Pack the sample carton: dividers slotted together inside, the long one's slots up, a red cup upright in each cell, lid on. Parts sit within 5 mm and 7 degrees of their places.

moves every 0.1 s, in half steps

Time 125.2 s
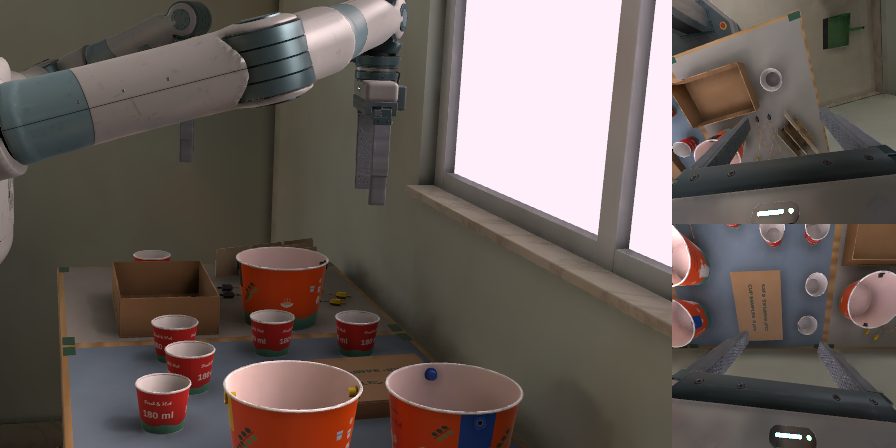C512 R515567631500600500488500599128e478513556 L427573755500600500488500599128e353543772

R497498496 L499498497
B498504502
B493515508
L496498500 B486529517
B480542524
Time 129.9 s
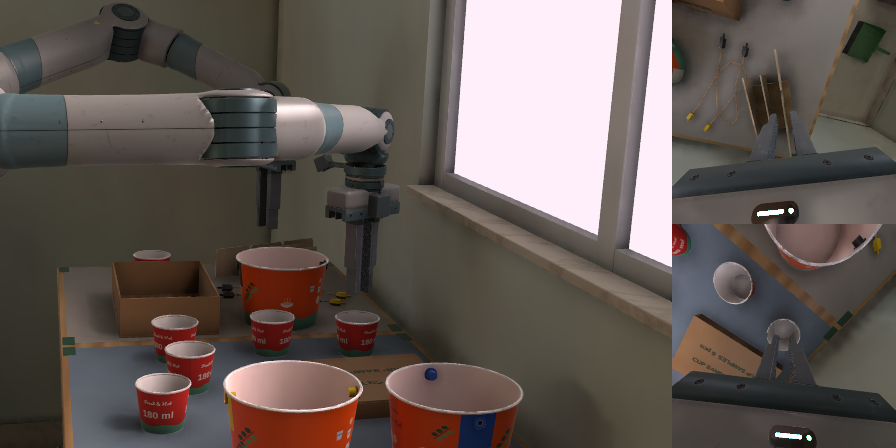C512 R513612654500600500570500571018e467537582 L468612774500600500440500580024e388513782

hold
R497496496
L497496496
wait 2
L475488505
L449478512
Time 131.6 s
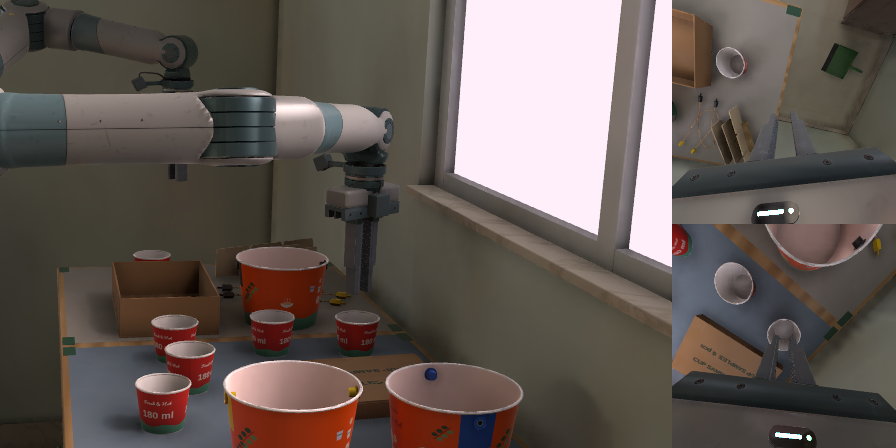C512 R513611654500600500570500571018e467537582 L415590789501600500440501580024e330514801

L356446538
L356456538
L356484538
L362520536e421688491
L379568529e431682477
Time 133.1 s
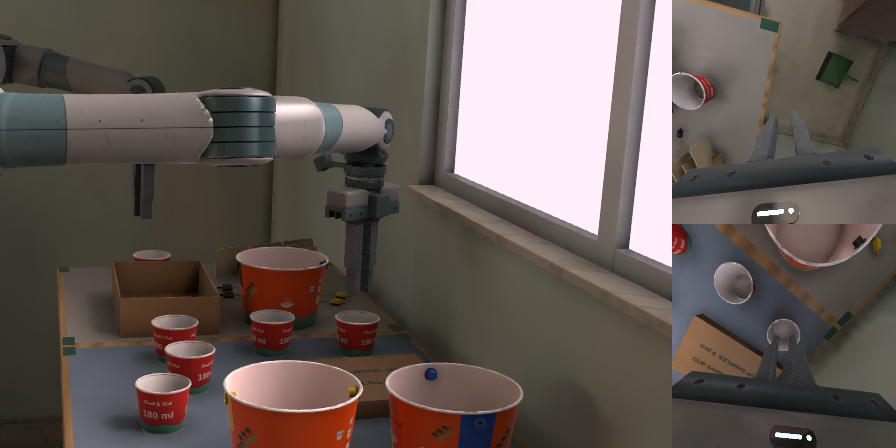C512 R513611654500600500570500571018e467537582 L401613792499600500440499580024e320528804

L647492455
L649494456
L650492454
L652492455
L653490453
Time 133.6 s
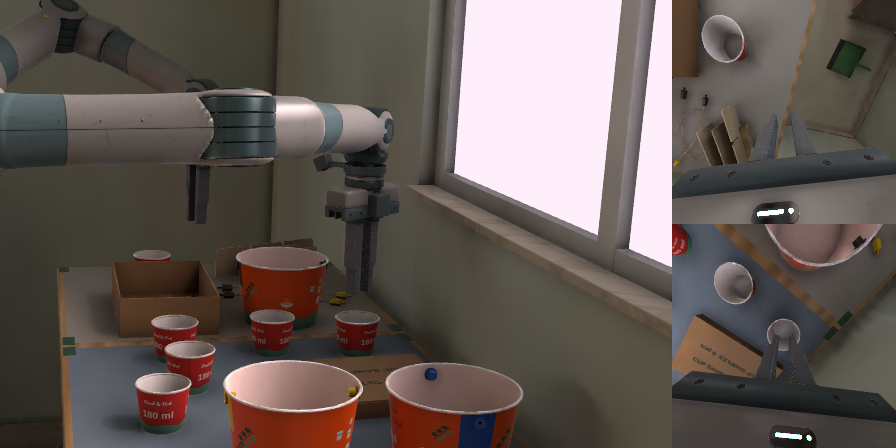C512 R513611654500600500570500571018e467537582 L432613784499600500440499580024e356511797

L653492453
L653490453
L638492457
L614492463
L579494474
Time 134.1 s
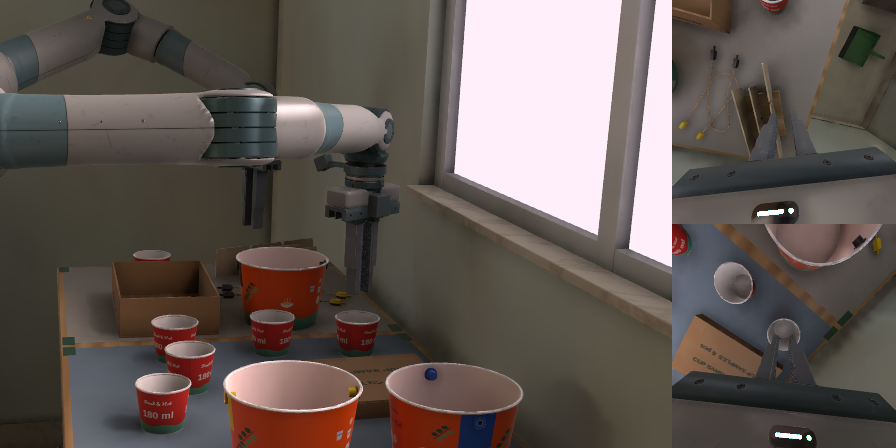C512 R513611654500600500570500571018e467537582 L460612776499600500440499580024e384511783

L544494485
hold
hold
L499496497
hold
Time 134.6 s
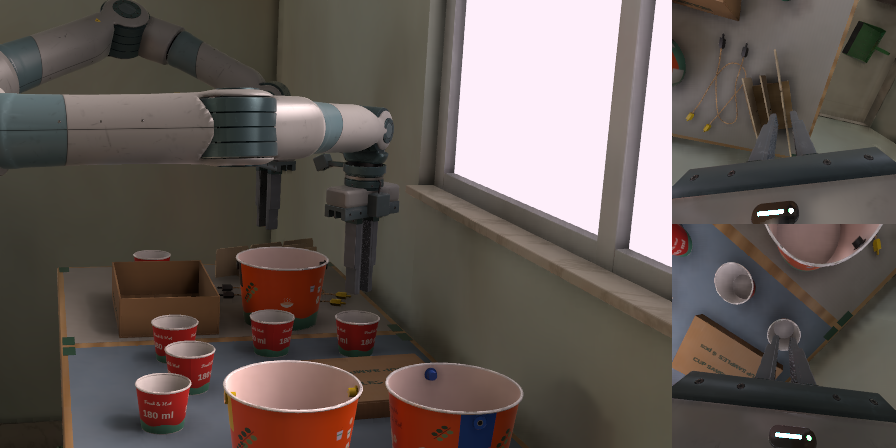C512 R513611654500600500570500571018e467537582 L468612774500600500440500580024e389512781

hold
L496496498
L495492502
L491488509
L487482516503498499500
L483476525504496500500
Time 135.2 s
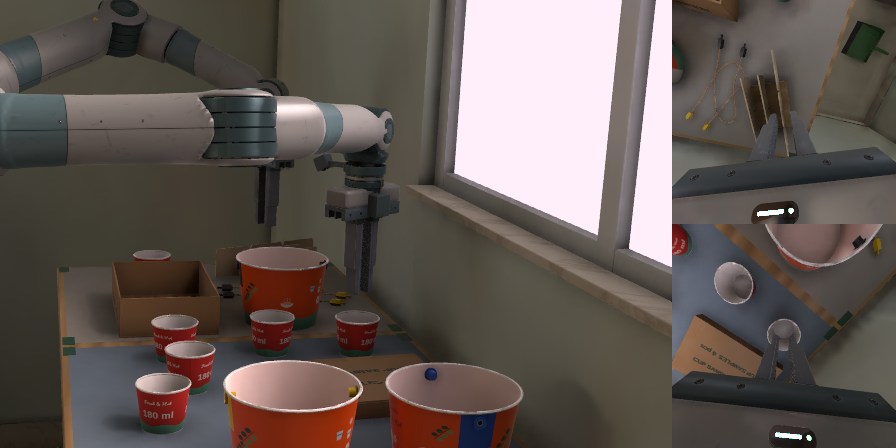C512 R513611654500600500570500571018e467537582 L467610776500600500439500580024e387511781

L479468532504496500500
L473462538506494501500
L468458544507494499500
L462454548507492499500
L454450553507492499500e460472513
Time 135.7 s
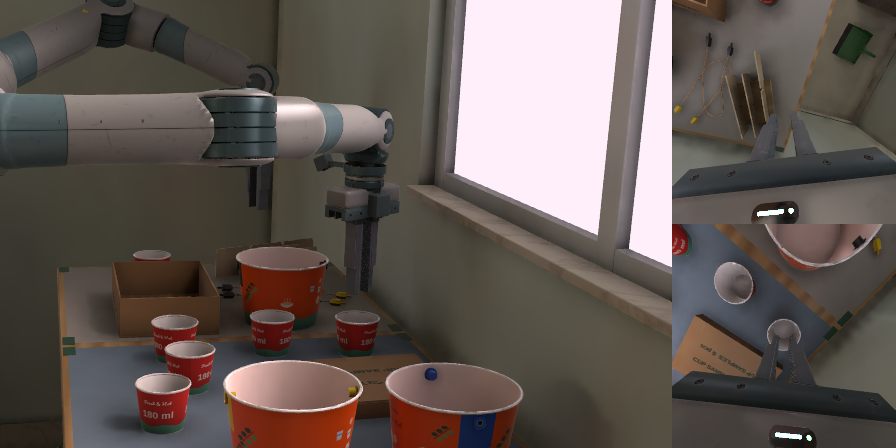C512 R513611654500600500570500571018e467537582 L462603784501600504436497577024e380507784

L449448555507490499500e458470512
L444444559507490499500e451470513
L439444561507490499500e445472514
L432442561506488501500
L426442560506488501500
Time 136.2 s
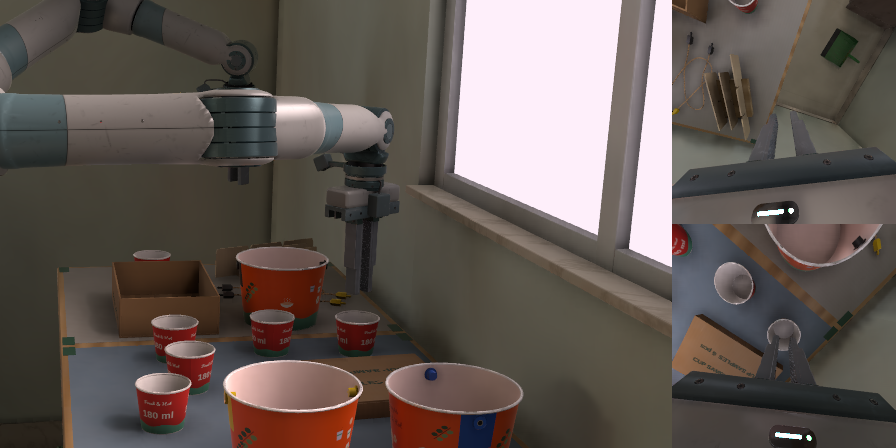C512 R513611654500600500570500571018e467537582 L449591798501600509430494571024e367500788

L419444559506486501500
L414448557504486500500e428482517
L411450553504486500500e423482514
L407456548502486501500e421486513
L404460545502486501500
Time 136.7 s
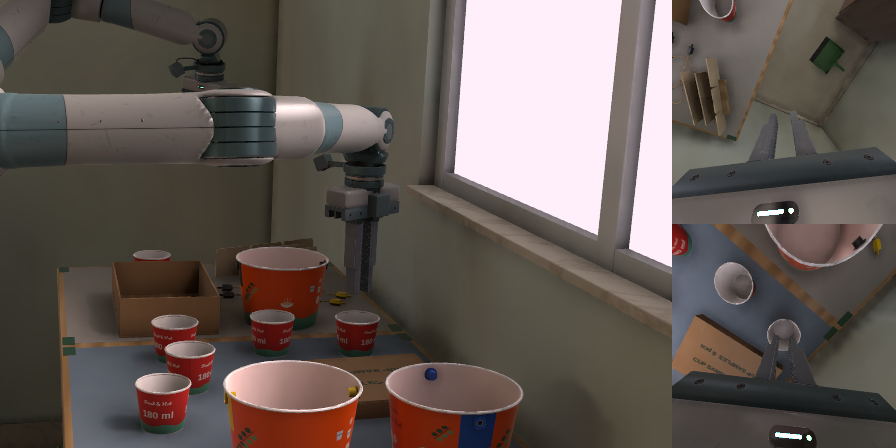C512 R513611654500600500570500571018e467537582 L431581810500599512423492564024e349496792

L403468539500486500500
L404474533500486500500
L406482525497488501500e418516514
L409488518496488500500e422518511
L413494511496490500500
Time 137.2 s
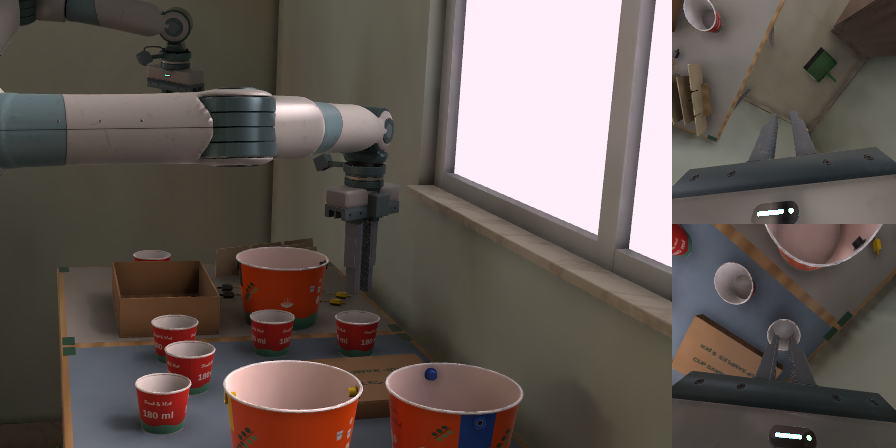C512 R513611654500600500570500571018e467537582 L411577817500599510418494556024e329499796

L417502504494490499500
L423508496493492501500
L430514491491494500500
L439518482491496500500
L449522478492498498500e452554511
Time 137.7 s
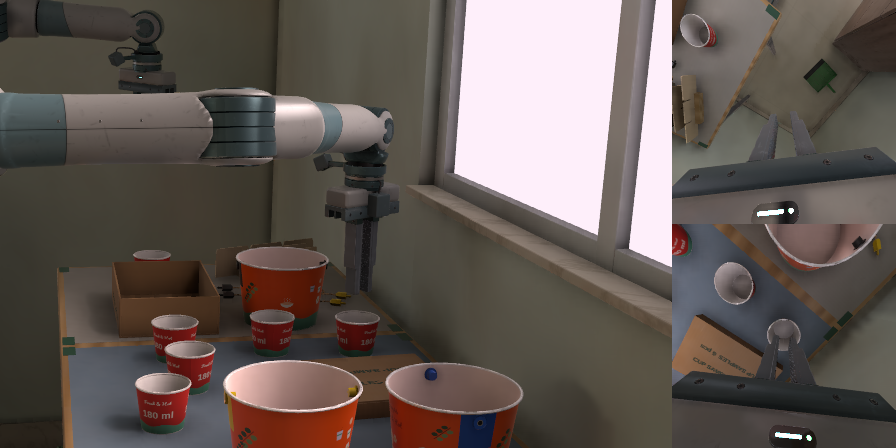C512 R513611654500600500570500571018e467537582 L396580816501600505415498553024e312510799

L457526471492502498500e457556509
L466528466490504497500e466560509
L475528462490504497500e477566510
L484528458490506497500e486566510
L490526454492508498500e494566511
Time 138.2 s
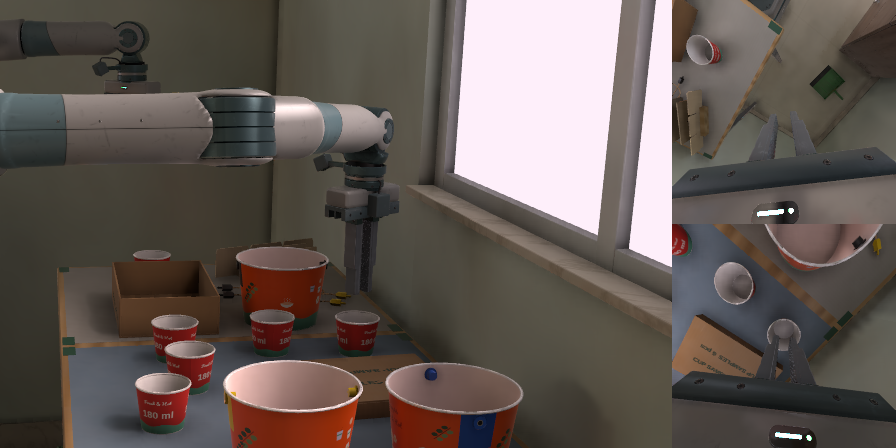C512 R513611654500600500570500571018e467537582 L391585810503600498416504554024e304524801

L496524451492510498500e499570511
L504520450495510497500e508570511
L508518450495512497500e517572511
L513516448496514495500e521570511
L516512448496514495500e527572509
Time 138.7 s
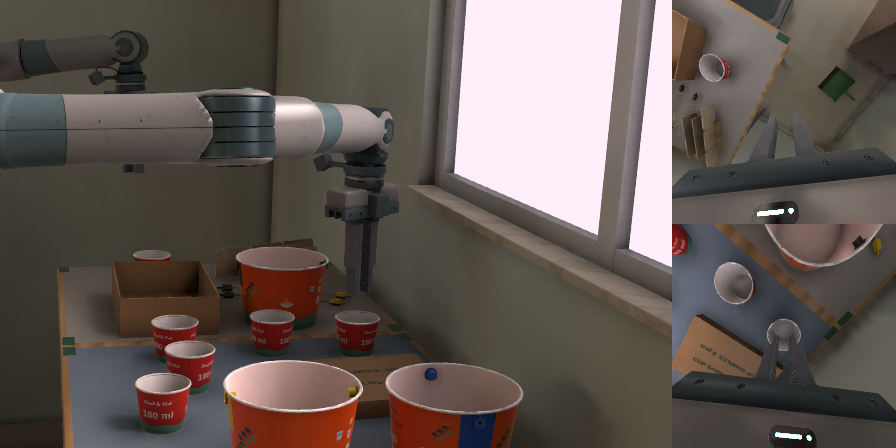C512 R513611654500600500570500571018e467537582 L393590799505600493422508562024e305536803

L521508448498514495500e529570509
Re500500509 L523504451498514495500e537564508
L525502452500514496500e543554509
L526498455500516496500
L528494456502516496500
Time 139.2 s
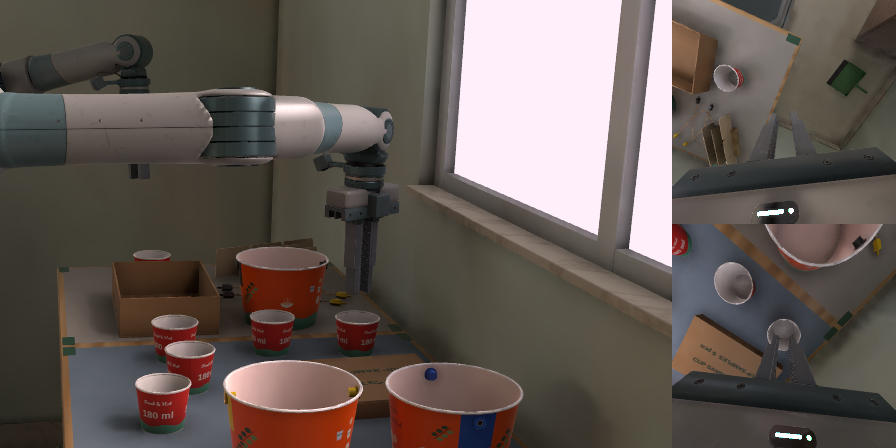C512 R513611654500600500570500571018e467537582 L398592790508599492428511569024e311547804

L527492458503514495500e543540504
L526492459503512495500e544532503
L524490463505512496500e537522503
L520490465504512497500
L518490469504512497500
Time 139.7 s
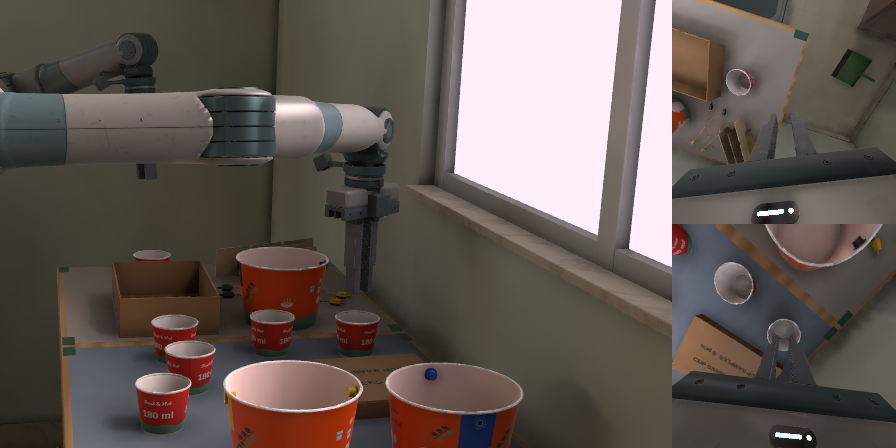C512 R513611654500600500570500571018e467537582 L404590781510599494436511576024e319553805

L517490473504510497500
L517490477502508496500e531510501
L513490480504506497500
L511490483502506496500
L507492486
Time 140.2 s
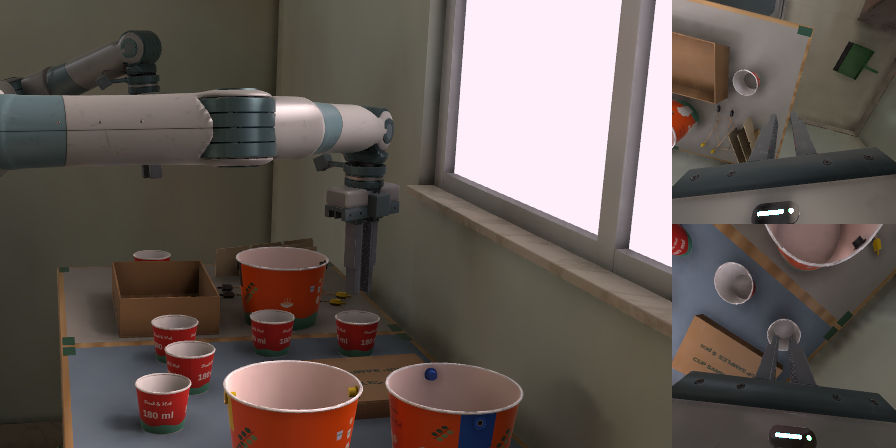C512 R513611654500600500570500571018e467537582 L407589777511599495440511580024e325555805

L506494489501504498500
hold
hold
hold
L522506496502500501500e530502500
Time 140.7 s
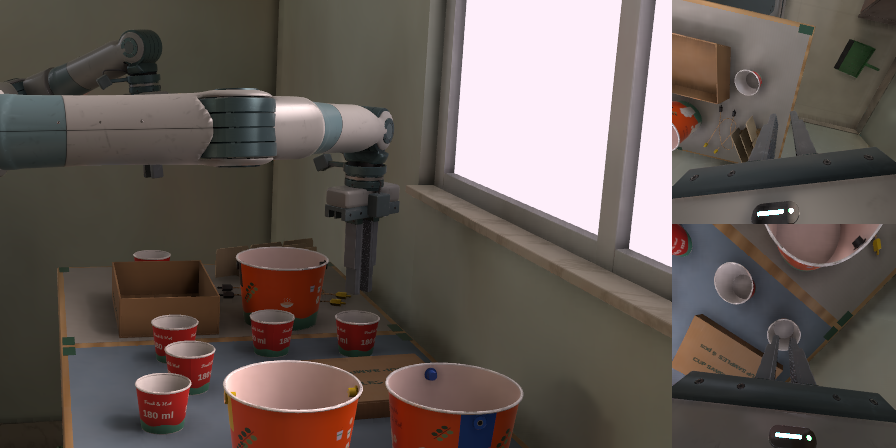C512 R513611654500600500570500571018e467537582 L408588776512599495442511581024e326556805

L549518496e556506497
L589532494502500505500e596516494
L616544493503498506500e621508489
L633550491503498508500e639512480
L640552492505498507500e640504474
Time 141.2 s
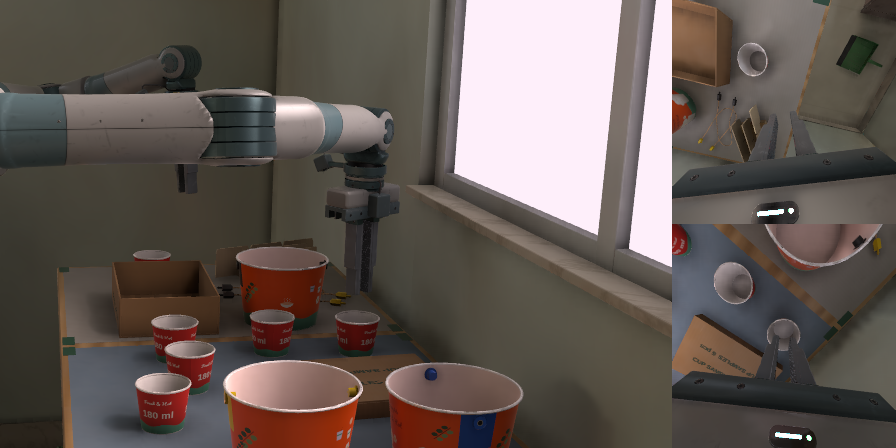C512 R513611654500600500570500571018e467537582 L426595776508600497441508580024e344557803

L641550493503500506500e640508465
L641550493506500505500e640510456
L641550493504498505500
L637552493504498505500
L618544494504498505500
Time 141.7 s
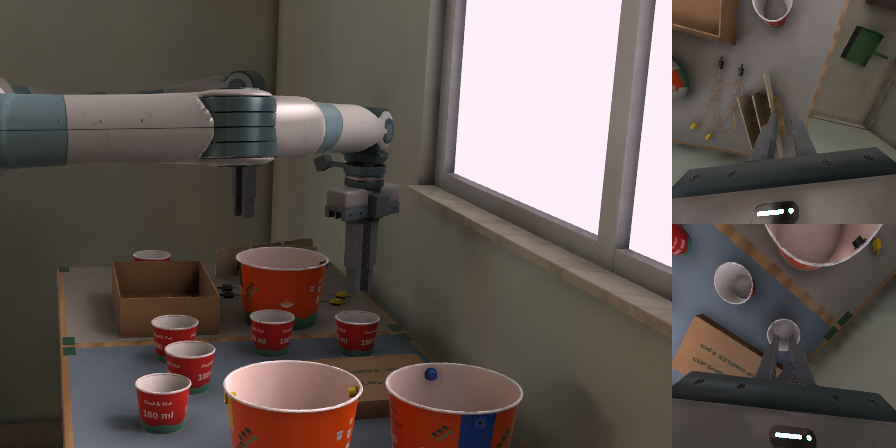C512 R513611654500600500570500571018e467537582 L458608774501600499440502580024e373560794

L593534494
L555520495504500502500
L524508497
hold
hold
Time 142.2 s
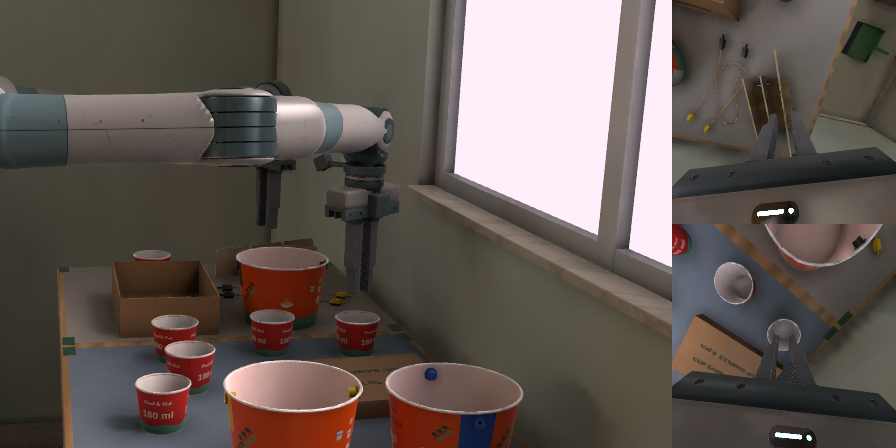C512 R513611654500600500570500571018e467536582 L468611774500600500440500580024e385561787

hold
hold
L499518497
L501540498
L501566498
L501580498
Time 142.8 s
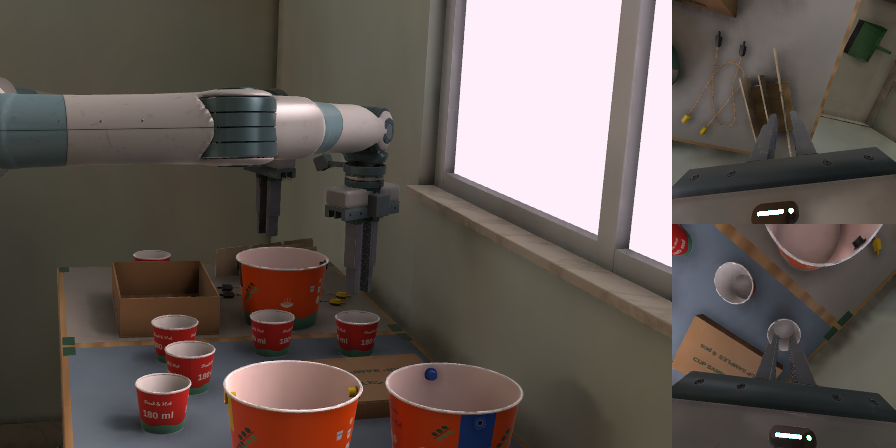C512 R513611654500600500570500571018e467537582 L468617774500600500440500580024e385564787

L498570499
L498552499501500498495
L498526499
L498510499500500500495
L498500499500500500500
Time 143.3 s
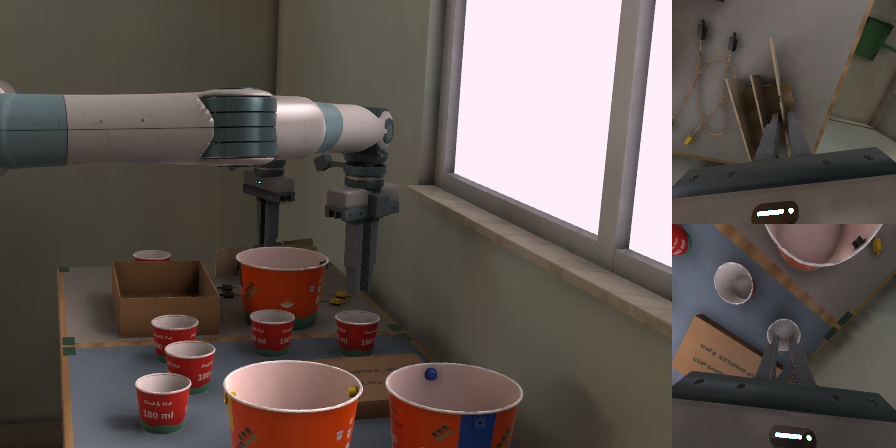C512 R513611654500600500570500571018e467537582 L468628774500600500440500580015e384569786

L499498497500500500495
hold
L499498497500500500497
hold
L498494499500500500497
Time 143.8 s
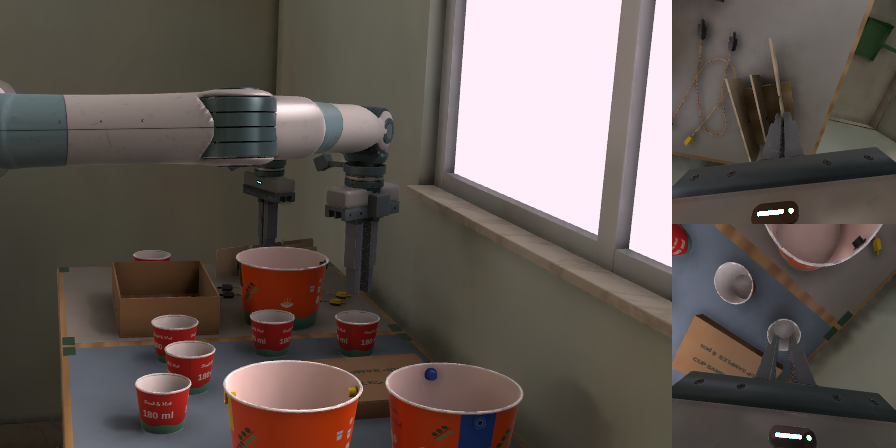C512 R513611654500600500570500571018e467537582 L468628774500600500440500580003e384569786

L498484499
L498468499
L497446496500500500505e508470502
L494428495500502500500e507464504
L472412481500510500500
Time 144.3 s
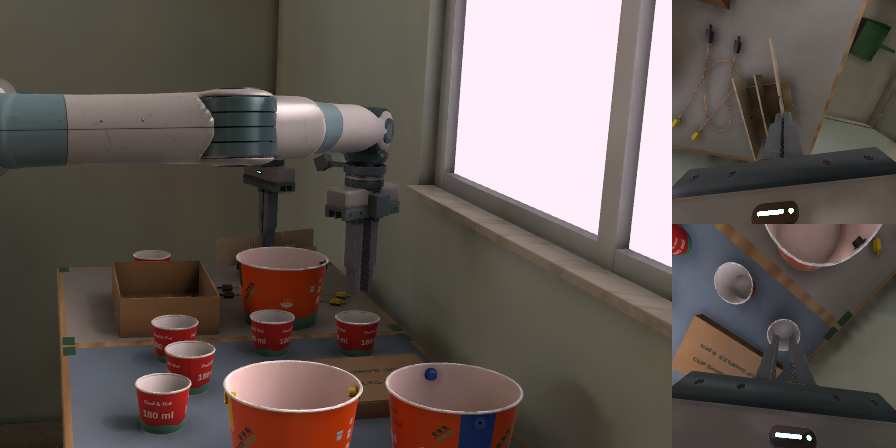C512 R513611654500600500570500571018e467536582 L468621774500600500440500580003e384565787

L445406462500524500500
L414418439500542500500e455454535
L393436419500558500500e447460536
L385458400499572502500e446454535
L388472385498582504500e464466522
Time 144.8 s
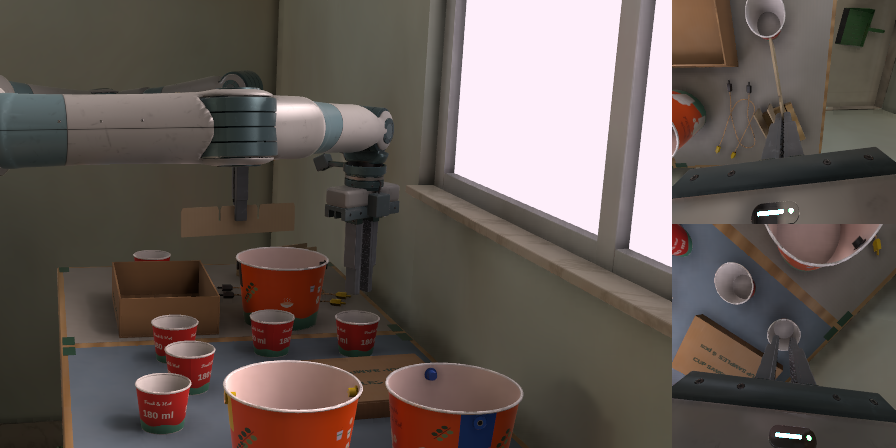C512 R513611654500600500570500571018e467536582 L452605762502600501467500594003e374557794

L399484373498592504500e486478509
L409492362498600504500
L422500355498606504500
L434504350499606502500e555496472
L445510345499602502500e574486462
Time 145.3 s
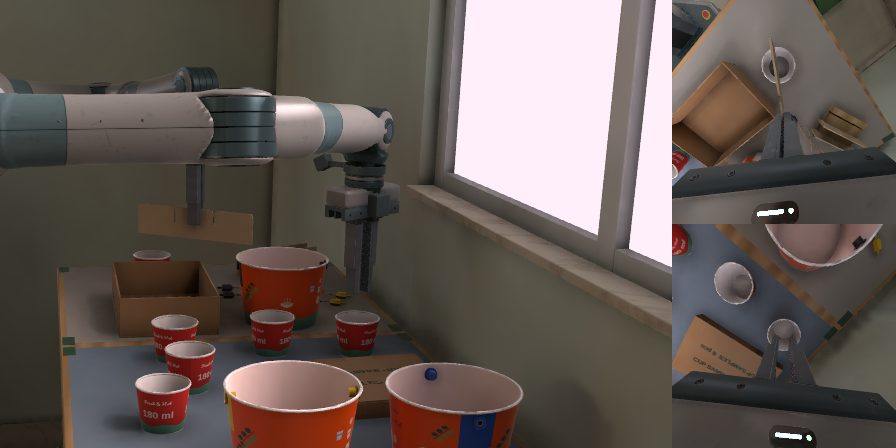C512 R513611654500600500570500571018e467537582 L433604734501600501537499593003e376554794

L456512342499596502500
L467514338499588502500
L477516341499578502500
L486516362499560502500
L493512393499544502500
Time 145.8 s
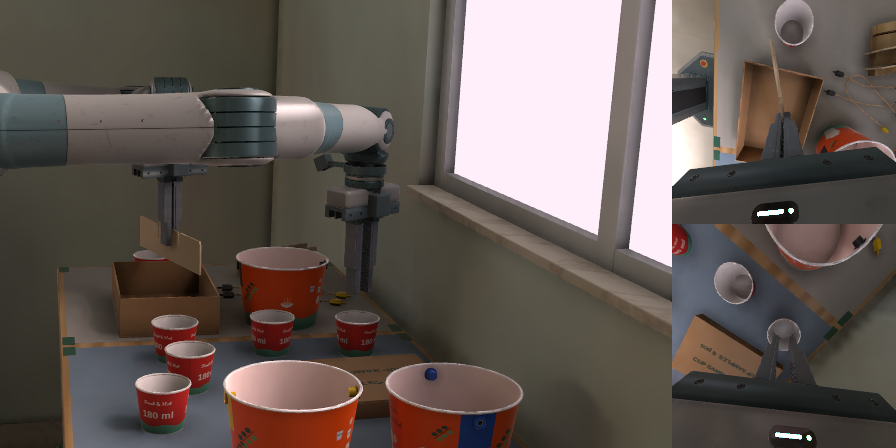C512 R513611654500600500570500571018e467537582 L427607702500600501584499554003e397554779

L496506435497526501500
L496502469498512499500
hold
hold
hold
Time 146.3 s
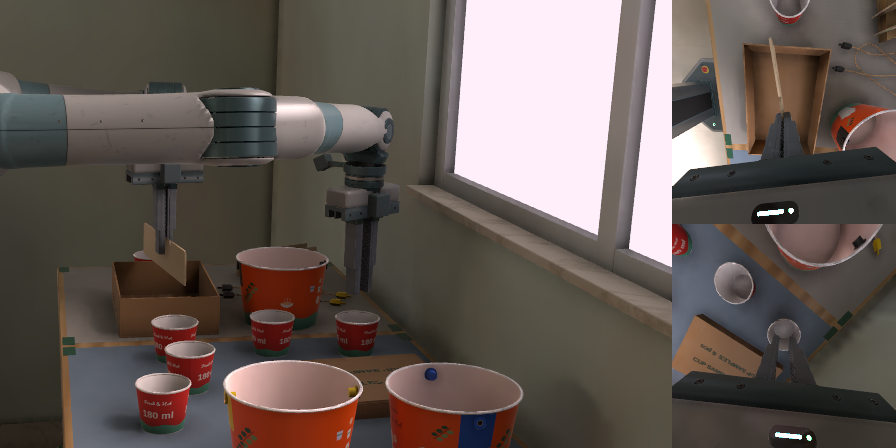C512 R513611654500600500570500571018e467536582 L426608694500600500589500545003e403555774

hold
hold
hold
L500500500
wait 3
L496522500
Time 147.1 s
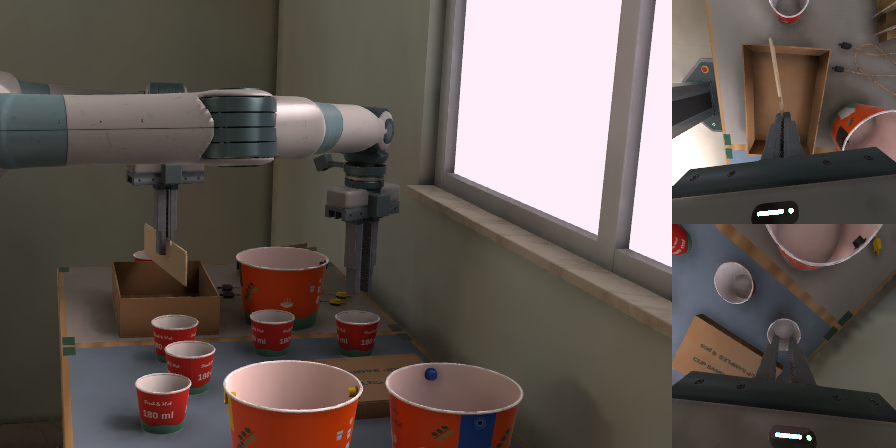C512 R513611654500600500570500571018e467537582 L427608694500600500589500545003e403556774

L496544500500502500500
L494560499500512500500
L498558499500522500500
L496556498500530500500
L498554499500532500500
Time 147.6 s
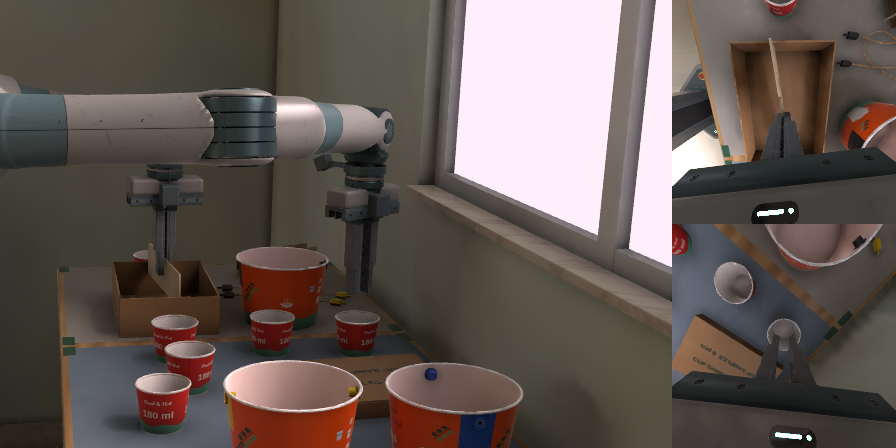C512 R513611654500600500570500571018e467537582 L426619694500600500593500536003e401563774

L498554499501524498500
L498548499
L498536499
L498520499
hold
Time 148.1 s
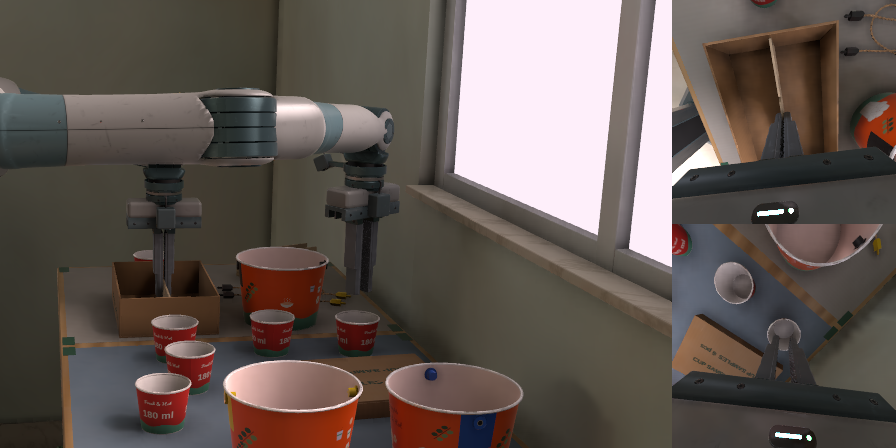C512 R513611654500600500570500571018e467537582 L426629694500600500597500525003e400568774

L498500499500500500515
hold
hold
hold
hold
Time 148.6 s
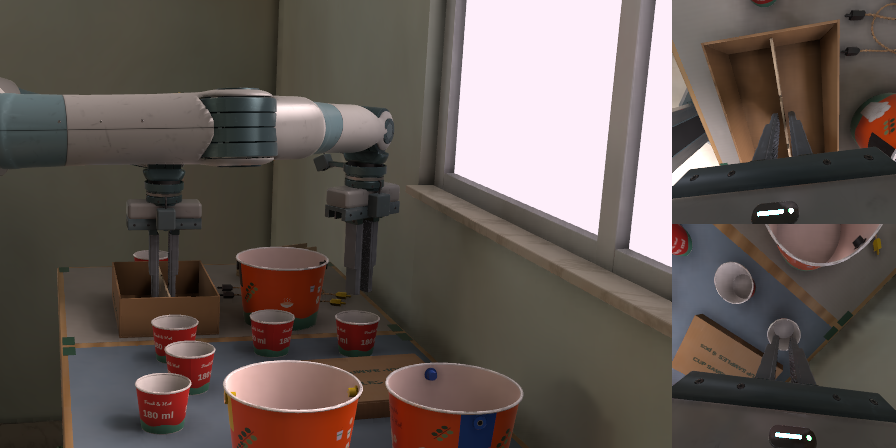C512 R513611654500600500570500571018e467537582 L426629694500600500597500525018e400568774

hold
hold
hold
L498486499
L499470497
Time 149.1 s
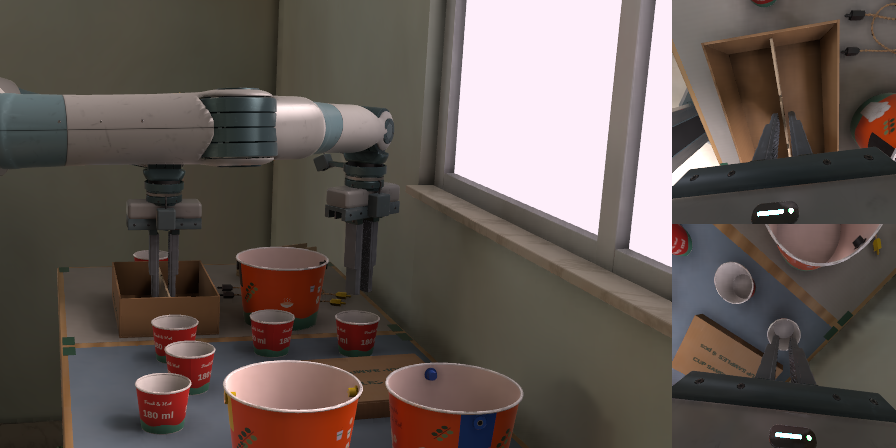C512 R513611654500600500570500571018e467537582 L426629694500600500597500525018e400568774

L499446497
L502428501500496500500
L517416527500476500500
L535418559500452500503
L555442594500424500500
